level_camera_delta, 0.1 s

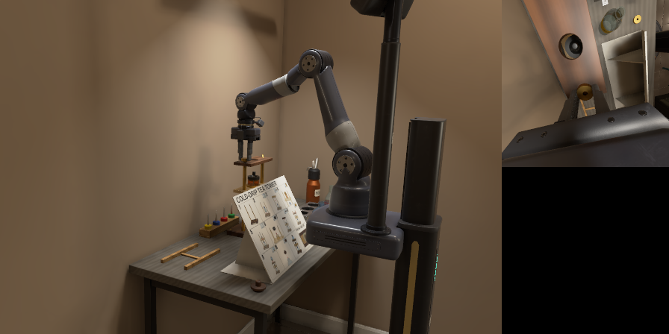R -16 283 1740, 0 100 -1, 88 0 -47, 27. Base. Camera 614, 0 18 98, 100 -3 0

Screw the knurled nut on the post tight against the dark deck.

R501501500500559499497 B500500500
